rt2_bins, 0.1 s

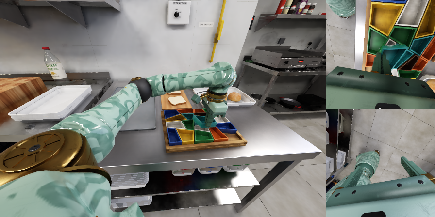R 348 -328 1088, 0 0 -100, -1 -100 0, 110. L 554 236 969, -1 0 -100, 58 81 -1, 3. Base. Head 50 34. Camera 161 68 1302, 53 64 -56, 77 -64 0

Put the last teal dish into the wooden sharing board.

0 128 128 128 128 128 128 0 140 110 128 127 129 131 254 128 128 128 128 128
